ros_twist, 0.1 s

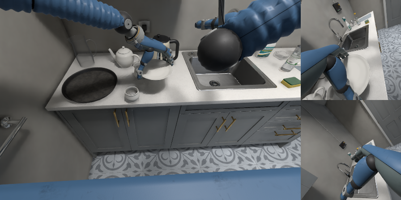R 626 -309 424, 97 -3 -24, -3 -100 0, 154, tips 26 -17 196, 37 167 199, 7 168 200, -22 168 194. L 759 -70 141, 2 -3 -100, -52 85 -4, 154, tips 26 32 186, 37 -185 187, 7 -184 188, -22 -179 188. Camera 102 -7 602, 68 -4 -74, -5 -100 0

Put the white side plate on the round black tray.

right_twist: {linear: {x: 0.000, y: 0.000, z: 0.000}, angular: {x: 0.00, y: 0.00, z: 0.00}}
right_gripper: {position: 0.154}
right_thumb: {thumb_x: 0.000, thumb_y: 0.000, thumb_z: 0.000}
right_index: {index_x: 0.000, index_y: 0.000, index_z: 0.000}
right_middle: {middle_x: 0.000, middle_y: 0.000, middle_z: 0.000}
right_ring: {ring_x: 0.000, ring_y: 0.000, ring_z: 0.000}
left_twist: {linear: {x: 0.032, y: 0.234, z: 0.003}, angular: {x: -0.03, y: -0.03, z: 0.62}}
left_gripper: {position: 0.154}
left_thumb: {thumb_x: 0.000, thumb_y: 0.000, thumb_z: 0.000}
left_index: {index_x: 0.000, index_y: 0.000, index_z: 0.000}
left_middle: {middle_x: 0.000, middle_y: 0.000, middle_z: 0.000}
left_ring: {ring_x: 0.000, ring_y: 0.000, ring_z: 0.000}
